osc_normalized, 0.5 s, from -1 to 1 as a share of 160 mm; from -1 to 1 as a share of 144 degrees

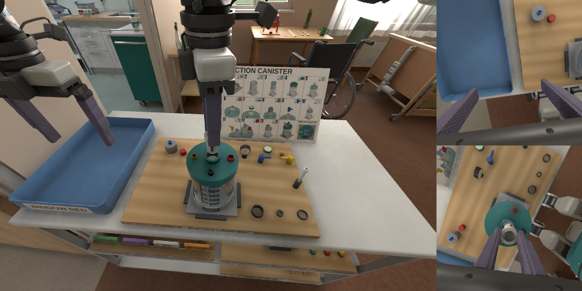R 414 29 278, -1 0 -100, -97 -23 1, 33. L 424 342 244, 0 0 -100, -3 -100 0, 128. Base. Head 3 45. Camera 151 4 506, 71 3 -71, 5 -100 0

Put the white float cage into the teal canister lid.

[0.008, 0.004, -0.050, 0.000, 0.000, 0.000, 0.54, 0.000, 0.000, 0.000, 0.000, 0.000, 0.000, -1.00, 0.000, 0.000, 0.000, 0.000, 0.000]
